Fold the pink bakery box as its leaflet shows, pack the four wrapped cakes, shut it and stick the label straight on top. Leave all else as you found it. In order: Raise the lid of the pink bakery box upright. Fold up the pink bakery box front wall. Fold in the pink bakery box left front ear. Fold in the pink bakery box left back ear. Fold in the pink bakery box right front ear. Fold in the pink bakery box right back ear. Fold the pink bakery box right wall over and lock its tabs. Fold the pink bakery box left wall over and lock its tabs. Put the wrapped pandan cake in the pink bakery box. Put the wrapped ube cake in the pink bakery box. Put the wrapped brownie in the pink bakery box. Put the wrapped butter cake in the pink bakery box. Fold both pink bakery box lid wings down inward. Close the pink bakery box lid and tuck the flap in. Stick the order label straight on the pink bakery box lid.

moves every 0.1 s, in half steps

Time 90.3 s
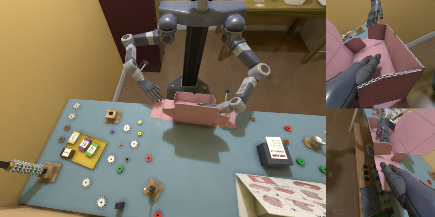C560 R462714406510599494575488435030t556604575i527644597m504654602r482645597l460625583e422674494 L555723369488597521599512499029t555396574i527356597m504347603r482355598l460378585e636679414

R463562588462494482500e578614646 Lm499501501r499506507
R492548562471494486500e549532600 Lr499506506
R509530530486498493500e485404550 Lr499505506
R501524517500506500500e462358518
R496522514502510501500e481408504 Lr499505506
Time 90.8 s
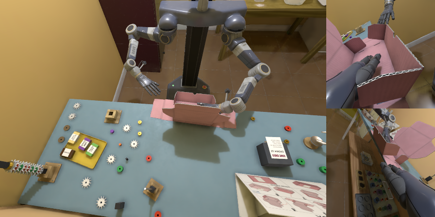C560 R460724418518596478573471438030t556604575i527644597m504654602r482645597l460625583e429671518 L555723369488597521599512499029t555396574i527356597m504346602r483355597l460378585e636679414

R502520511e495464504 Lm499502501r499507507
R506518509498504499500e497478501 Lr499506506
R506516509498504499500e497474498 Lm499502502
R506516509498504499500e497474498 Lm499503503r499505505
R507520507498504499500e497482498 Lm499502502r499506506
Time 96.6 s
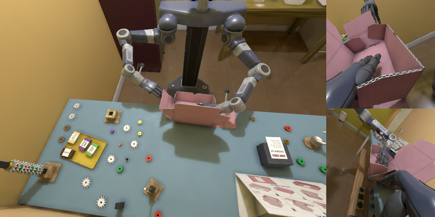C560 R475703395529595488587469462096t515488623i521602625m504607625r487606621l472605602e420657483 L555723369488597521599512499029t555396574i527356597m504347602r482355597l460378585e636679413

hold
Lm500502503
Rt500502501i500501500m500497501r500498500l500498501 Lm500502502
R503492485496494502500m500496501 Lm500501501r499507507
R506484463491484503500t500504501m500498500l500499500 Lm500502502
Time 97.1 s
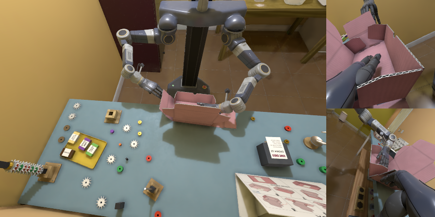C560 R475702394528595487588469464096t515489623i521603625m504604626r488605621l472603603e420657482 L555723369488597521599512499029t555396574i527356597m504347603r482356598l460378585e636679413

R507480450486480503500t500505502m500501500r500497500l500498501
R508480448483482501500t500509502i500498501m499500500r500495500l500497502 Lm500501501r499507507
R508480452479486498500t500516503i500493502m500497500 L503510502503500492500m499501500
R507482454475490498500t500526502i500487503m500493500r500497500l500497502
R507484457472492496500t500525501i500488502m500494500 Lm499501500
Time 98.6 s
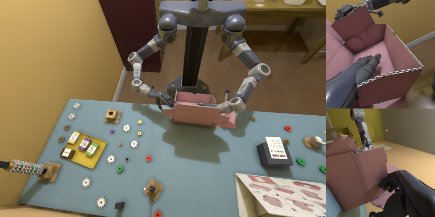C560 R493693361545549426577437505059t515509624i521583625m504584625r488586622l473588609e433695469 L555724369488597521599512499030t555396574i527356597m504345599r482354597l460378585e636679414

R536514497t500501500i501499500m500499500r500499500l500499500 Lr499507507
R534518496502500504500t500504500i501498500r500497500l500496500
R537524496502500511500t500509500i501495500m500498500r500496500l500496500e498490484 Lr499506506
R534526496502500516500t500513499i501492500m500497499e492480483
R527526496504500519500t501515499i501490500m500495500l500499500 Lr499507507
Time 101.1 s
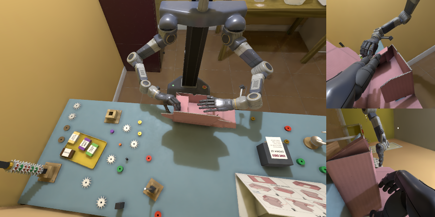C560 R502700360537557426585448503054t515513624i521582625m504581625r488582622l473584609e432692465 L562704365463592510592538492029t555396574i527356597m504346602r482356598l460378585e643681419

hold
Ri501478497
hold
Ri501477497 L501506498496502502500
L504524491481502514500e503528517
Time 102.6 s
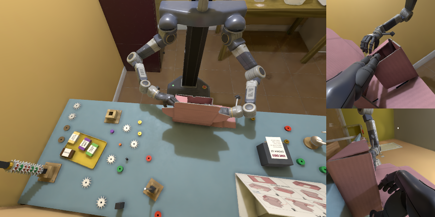C560 R502700361538557427585448504051t515513624i522576625m504581625r488582622l473584609e432692465 L558717359453588508588547491028t553395573i527356597m504346602r482356597l460378585e636689418

Ri500486497 L498518518519502496500e495498497
Ri500487498 L498516513509502497500t501501502e500498500
Ri501489498 Lt503502501
Ri501490499 L501514503503500499500t504502501
Ri501491499 Lt505503501
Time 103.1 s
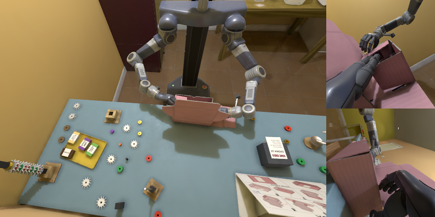C560 R502700361537557427586448504050t515513625i521576625m504581625r488582622l473584609e432692465 L558717361455588515588546495028t553395574i527356597m504346602r482356597l460378585e636688417

Ri501492499 Lt506503501
Rt500498500i501494499m500501500r500501500l500501500
R506502494502498501500i502495500m500502500l500502500
R516490494499498497500i502496500
R523496494503498514500t500498500i501500500m500502500r500502500
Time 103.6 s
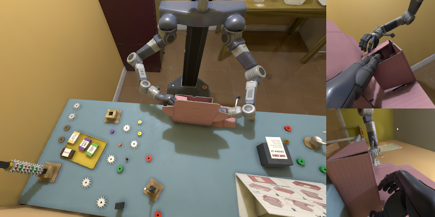C560 R503699360539556427585447505051t515511624i522572625m504582625r488582622l472585609e433692464 L558717361455588515588546495029t555396575i527356597m504346602r482356597l460378585e636688417

R525512495508500539500t500501500m500499500r500499500l500498500e472406459 Lt505502500
R521524497508500556500i500503501l500498500e470362448
R513526499508500563500t500503500i500499501r500498500e488340439
R506528502509498562500t500503500i499499500r500492500l500492500e512338436 Le496504499
R502530501509498559500t501507499i499496499m500499500
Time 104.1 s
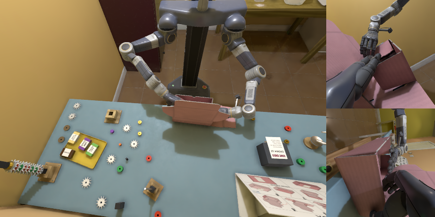C560 R507706359508573432600493503050t515513625i521575625m504582625r488580622l472582609e429656450 L558717361455588515588546495029t556396574i527356597m504346602r482356597l460378585e636687417

R497526501505498542500
R494518501503498521500t500507499i500496500m500497500r500496500l500497500
R493514503t500506500i500496500m500497500r500497500l500497500
R492508502t500507500i500495500m500496500r500497500 Lt503502501
R492504502t500507500i500495500m500496500r500497500l500497500
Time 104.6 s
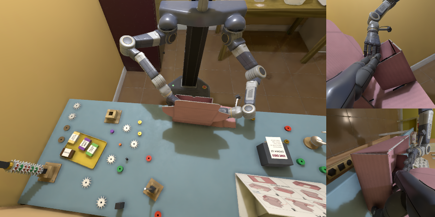C560 R505710360493575434599513505038t515522624i520571625m504578625r488572622l472574609e434644444 L558717361455588515588546495029t556396574i527356597m504346602r482356597l460378585e636687417

R493500500t500508499i500494500m500495500r500496500l500496500
R493500500t501509498i500492499m500495499r500496500l500496500 Lt503501501
R492500502t501509498i500490498m500495499r500495500l500496500
R492500502t501509498i500488498m500495499r500496500l500496500 Lt503502500
R492500502t501509498i500488497 Lt503502500
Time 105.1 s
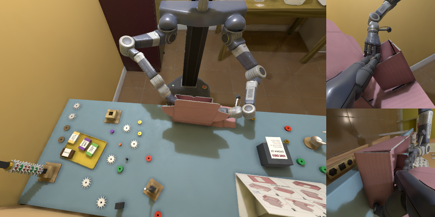C560 R503711360493575434599513505026t516529623i521569625m504571624r488566622l472568609e432645446 L558717361455588515588546495029t556396574i527356597m504346602r482356597l460378585e636687417

R492500502t501510498i500486497m500497500r500498500l500497500 Lt503502500
R493500500t501512497i500486497m500497500r500498500 Lt505502501
R494500501t501514496i500485496m500497500r500498500l500498500 Lt506503501
R493500500t501515496i500483496m500497500r500498500l500498500 Lt504502501
Rt501516495i499481495m500497499r500498500 Lt499500500
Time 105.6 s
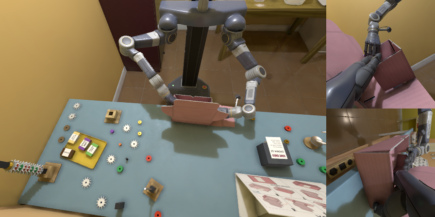C560 R502710360494575434599513505022t516530623i521569626m504566624r488563622l472565609e432646447 L558717361455588515588546495030t558397574i527356597m504346602r482356597l460378585e636687417

R494502501t501517495i499480495r500498500l501498500 Lt500501500
Rt501518494i499479494m500497499r500498500l501498500 Lt500500501
R497500501500500500500t502519494m500497500r500498500 Lt502501501
R497500501499500494500t503520493i499481494m500497500r500498500l500498500
R500498500498500492500t503521492i499482494m500497500r500498500l500498500 Lt497499500
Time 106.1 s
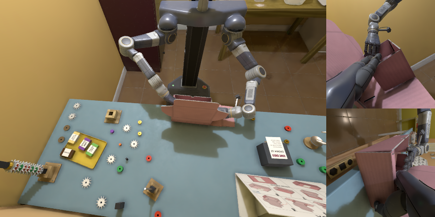C560 R501711360495575434599511505012t514534623i521560625m504562623r488560622l473562609e431648448 L558718361455588514588546494030t557397575i527356597m504346602r482356597l460378585e636687417

R502498501498500492500t504520493m500497500r500498500l500497500
R502498501498500492500t504522491i499484494m500497499r500498500
R504498501497500493500t504521491i499486494 Lt498500500
R504498501499500497500t504524490i499483494m500497499r500497500l500498500 Lt498500500
Lt498499500
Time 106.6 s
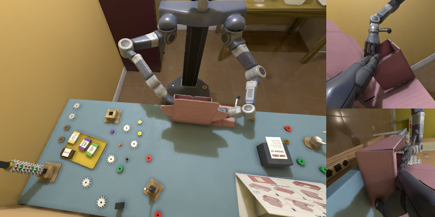C560 R500710360499575433600505504005t514537622i520557625m504558622r488557622l473559609e429653450 L558718361455588514588546494028t551395574i527356597m504346602r482356597l460378585e636688418

Rt505525489i500481493m500497500l500498500 Lt499499500
Rt505526488i500480491m500496499r500498500l500498500 Lt498499500
R504506501500498507500t504523491i499482493m500498500l500498500e508480488 Lt499500500
R503516502503498517500t502520492i495483493m500499500 Lt501501500
R502524501504500515500t501518494i495484494m500501501 Lt501501501
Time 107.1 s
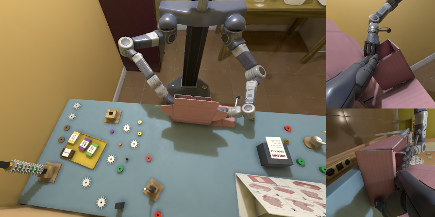C560 R500711360495575434599510504004t516537623i523557626m504556623r488554622l472556609e430648448 L558718361455588514588546494027t549394574i527356597m504346602r482356597l460378585e636688418

R500528500t502516494i497485494 Lt501500501
R500532500t503516494i499488495 Lt500500501
R498538499t503516494i499489496
R498534499t503516495m500501500 Lt501501500
Rt504516495
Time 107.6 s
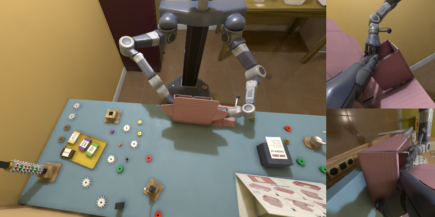C560 R501713360493575434599512503006t513535623i520556625m504556623r488554622l472555609e431648447 L558718362455588514588546494027t549394575i527356597m504346602r482356597l460378585e636688418

Lt504502500
Lt505502500
hold
Rt504516495i500491496 Lt504501500
Lt503501500
R497518501i500491497 Lt502500500
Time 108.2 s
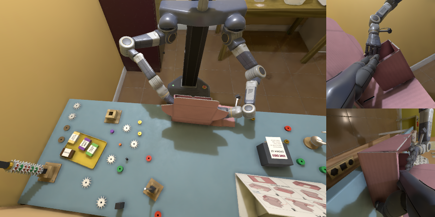C560 R501713360493576435599512503007t513535623i521556625m504557623r488554622l472555609e432648446 L558718361454588514588547495028t551395574i527356597m504346602r482356597l460378585e636688417

R497504501 Lt501500500
R498498499
Lt498500500
Rt502514496i499489496
Lt498500500
Lt499500501
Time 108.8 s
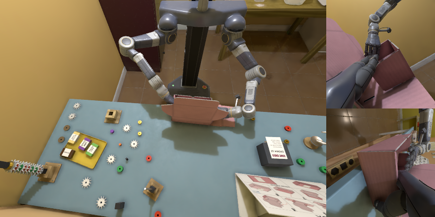C560 R500712360493576435599513504006t515536624i521557626m504557623r488554622l472555609e431647447 L558718361454588514588547494027t548394574i527356597m504346602r482356597l460378585e637688418

R499502502499498502500 L501494510506494499500
L502468518504482498500
Rt501513495 L509452523502474497500t505501500
L518452527499474494500t507501500
R501502503 L546460521499476490500e555478537
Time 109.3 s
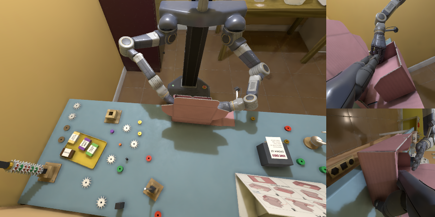C560 R500712360493575435599513504006t514536624i521557626m504557623r488554622l472555609e431647447 L560710365456589506589544510028t553395575i527356597m504346602r482356597l460378585e646688426

Re502496497 L584464508503476485500e558464539
L612466498504476479500e555456539
L625468492507478476500t498499500e548446532
L614474492510478471500t499499500e539438524
Rt501514495i499487495m500499500r500498500l500498500 L589484492513476466500e527432511
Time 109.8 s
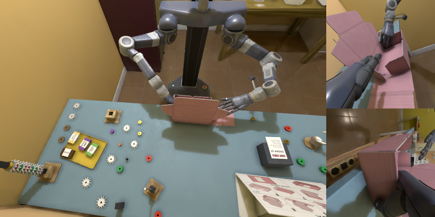C560 R500712360493575435599513504006t514536624i521557626m504557623r488554622l472555609e431647447 L590701364474597503592523532029t555396574i527356597m504346602r482356597l460378585e661675436

L555500496517476463500e512432493
L525514502521476461500t501500500
L498524503522478464500
L476528503520482470500
L464520514516488477500t499500500
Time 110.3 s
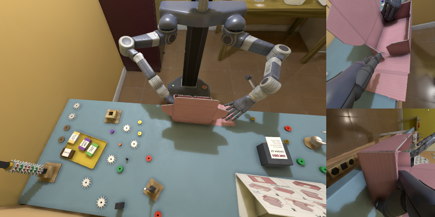C560 R500712360493575435599513504006t514536624i521557626m504556623r488552622l472553609e431647447 L597706365505598520584485552030t557397574i527356597m504346602r482356597l460378585e660659430

L457502532511492481500
L453492541507494486500t498499500e487468484
L449492540506496492500t499499500e483472482
L444492533504496493500t499499500e480476479
Rt500514495 L443494524503494495500t499500500
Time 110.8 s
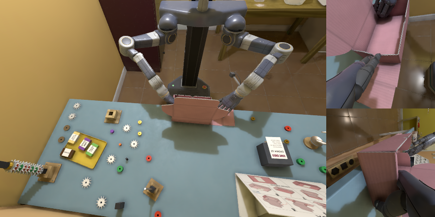C560 R500712360493575435599513504006t514536624i521557626m504556623r488552622l472553609e431647447 L584705374516595527578470555029t556396574i527357597m504346602r482356597l460378585e655651424

L461496515
L490498508497500501500t497499500
L537498506493508507500t499500500
L583500505488516514500t501500500e558530565
L580500503489514512500t503501500
